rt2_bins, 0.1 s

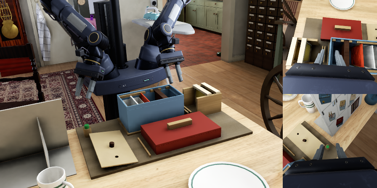R 493 -391 949, 26 -49 -83, -80 -59 10, 40. L 557 2 937, 55 -8 -83, -14 -99 0, 35. Camera 1518 -647 1364, -83 41 -39, 47 88 -7

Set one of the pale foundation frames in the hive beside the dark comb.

0 128 128 128 128 128 128 162 129 147 126 128 128 128 173
